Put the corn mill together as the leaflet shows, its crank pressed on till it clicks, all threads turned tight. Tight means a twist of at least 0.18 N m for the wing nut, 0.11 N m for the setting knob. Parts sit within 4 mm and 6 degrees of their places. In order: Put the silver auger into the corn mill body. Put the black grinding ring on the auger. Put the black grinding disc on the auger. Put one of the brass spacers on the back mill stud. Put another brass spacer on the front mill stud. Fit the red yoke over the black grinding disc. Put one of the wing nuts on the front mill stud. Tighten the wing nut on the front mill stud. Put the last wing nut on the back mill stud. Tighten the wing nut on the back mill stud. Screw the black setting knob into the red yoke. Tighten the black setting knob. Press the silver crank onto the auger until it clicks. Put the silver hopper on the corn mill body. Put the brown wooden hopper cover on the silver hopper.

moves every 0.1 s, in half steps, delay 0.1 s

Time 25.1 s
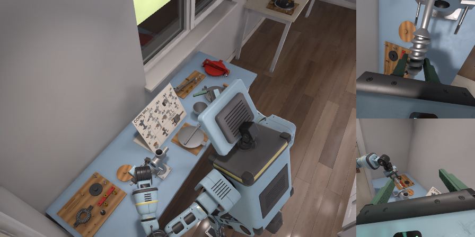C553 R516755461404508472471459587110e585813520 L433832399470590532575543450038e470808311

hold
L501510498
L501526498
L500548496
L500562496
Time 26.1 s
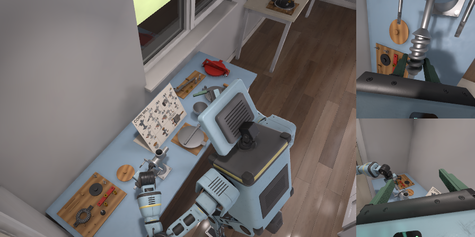C553 R516755461404508472471459587110e585813519 L435850401469590531575543449038e472820312

L537498555
L539498556
L535494554
L532494546
L527496540
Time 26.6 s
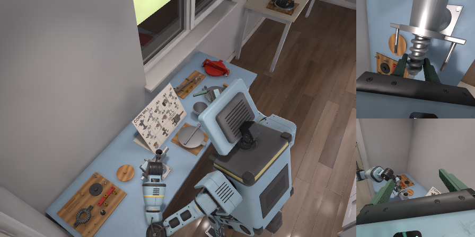C553 R516755462404508472471459587110e586813519 L445851416469590531575543450039e467829326

L519498528
L512496518
L509496510
L508496508
hold
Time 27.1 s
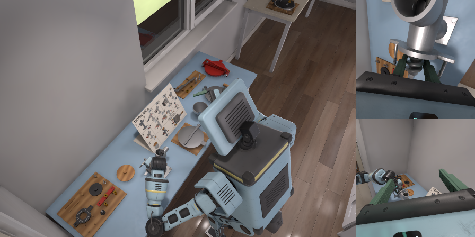C553 R516755462404508472471459587110e586813519 L449851421469590531575543449038e466834334

hold
L500498500
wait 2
L502496501
L503496503
L506496507
L507496509
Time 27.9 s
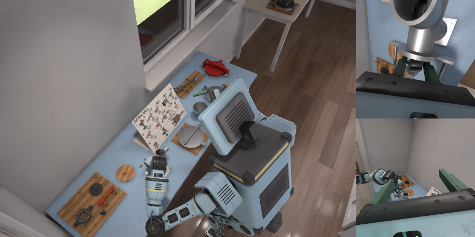C553 R516755462404508472471459587110e586813519 L450851422469590531575543449038e466835335

L506496507
L505496504
hold
hold
L500498500
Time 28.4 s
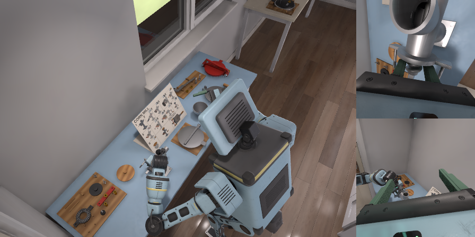C553 R516755462404508472471459587110e586813519 L451851424469590531575543449038e465835337

hold
L500500500500500500514
hold
hold
hold
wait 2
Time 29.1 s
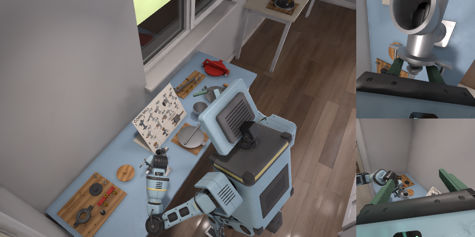C553 R516755462404508472471459587110e586813519 L451851424469590531575543449052e465835337

L499500497500500496500
L496500494503502488500
L492502488505504478500
L492502483506504470500
L490498483508504466500
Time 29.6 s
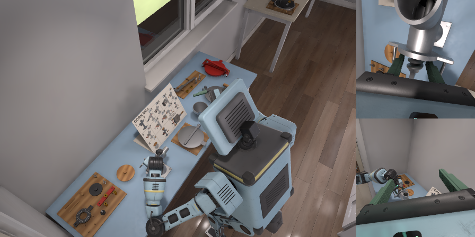C553 R516755462404508472471459587110e586813519 L450851422478592533577537449052e466834335

L489498480509504465500
L489498480509506463500e506502485
L489498480509506463500
L491498481509506465500
L490496483507504468500
